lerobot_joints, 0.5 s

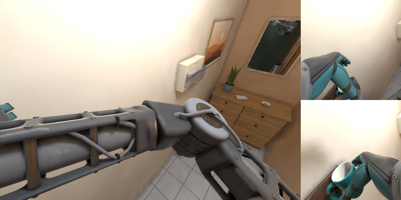R joints 108 -3 -71 87 43 -91 148, 524 213 950, 51 73 -45, 79 -61 -10, 96, tips 15 -12 123, 21 106 124, 4 106 125, -13 107 122. L joints 151 10 -92 48 -74 108 -140, 455 72 1151, -1 0 -100, -100 0 1, 96, tips 15 12 123, 21 -106 124, 4 -106 125, -13 -107 122. Torso joints 715. Base. Camera 237 -40 1115, 71 -37 -59, -46 -89 0
{"right_j1.pos": 107.7, "right_j2.pos": -2.9, "right_j3.pos": -70.8, "right_j4.pos": 87.5, "right_j5.pos": 43.5, "right_j6.pos": -90.8, "right_j7.pos": 148.1, "right_grip.pos": 100, "right_thumb_x.pos": 15.0, "right_thumb_y.pos": -12.0, "right_thumb_z.pos": 123.1, "right_index_x.pos": 21.1, "right_index_y.pos": 105.7, "right_index_z.pos": 124.2, "right_middle_x.pos": 4.0, "right_middle_y.pos": 106.3, "right_middle_z.pos": 125.3, "right_ring_x.pos": -12.5, "right_ring_y.pos": 106.7, "right_ring_z.pos": 121.6, "left_j1.pos": 150.6, "left_j2.pos": 10.3, "left_j3.pos": -91.7, "left_j4.pos": 47.8, "left_j5.pos": -73.8, "left_j6.pos": 107.8, "left_j7.pos": -140.4, "left_grip.pos": 100, "left_thumb_x.pos": 15.1, "left_thumb_y.pos": 12.0, "left_thumb_z.pos": 123.1, "left_index_x.pos": 21.1, "left_index_y.pos": -105.6, "left_index_z.pos": 124.2, "left_middle_x.pos": 4.0, "left_middle_y.pos": -106.2, "left_middle_z.pos": 125.3, "left_ring_x.pos": -12.5, "left_ring_y.pos": -106.9, "left_ring_z.pos": 121.5, "t1.pos": 715.1, "forward.pos": 0.0, "left.pos": 0.0, "turn_left.pos": 0.0}

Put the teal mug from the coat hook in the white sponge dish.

{"right_j1.pos": 110.0, "right_j2.pos": -4.4, "right_j3.pos": -74.7, "right_j4.pos": 83.8, "right_j5.pos": 45.6, "right_j6.pos": -86.8, "right_j7.pos": 149.9, "right_grip.pos": 100, "right_thumb_x.pos": 14.9, "right_thumb_y.pos": -12.0, "right_thumb_z.pos": 123.1, "right_index_x.pos": 21.1, "right_index_y.pos": 105.6, "right_index_z.pos": 124.3, "right_middle_x.pos": 3.9, "right_middle_y.pos": 106.3, "right_middle_z.pos": 125.3, "right_ring_x.pos": -12.6, "right_ring_y.pos": 106.7, "right_ring_z.pos": 121.6, "left_j1.pos": 150.6, "left_j2.pos": 10.1, "left_j3.pos": -91.7, "left_j4.pos": 47.4, "left_j5.pos": -73.8, "left_j6.pos": 107.8, "left_j7.pos": -140.6, "left_grip.pos": 100, "left_thumb_x.pos": 15.1, "left_thumb_y.pos": 12.0, "left_thumb_z.pos": 123.1, "left_index_x.pos": 21.1, "left_index_y.pos": -105.6, "left_index_z.pos": 124.2, "left_middle_x.pos": 4.0, "left_middle_y.pos": -106.2, "left_middle_z.pos": 125.3, "left_ring_x.pos": -12.5, "left_ring_y.pos": -106.9, "left_ring_z.pos": 121.5, "t1.pos": 714.3, "forward.pos": 0.0, "left.pos": 0.0, "turn_left.pos": 0.0}
